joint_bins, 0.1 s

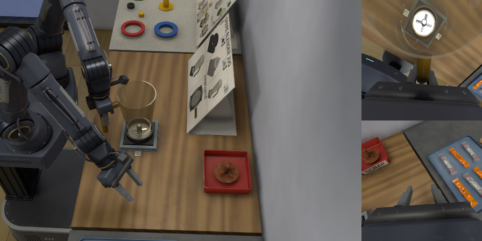R joints -36 23 -63 121 40 3 141, 468 -382 126, 55 -24 -80, -40 -92 0, 50. L joints -48 43 6 89 -17 65 -88, 340 -135 165, 0 -2 -100, 47 -88 1, 21. Torso joints 456. Base. Camera 613 -1016 1219, -1 65 -76, 100 4 3

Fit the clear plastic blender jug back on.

128 128 128 128 128 128 128 115 137 119 135 141 123 126 98 1 128 128 128 128
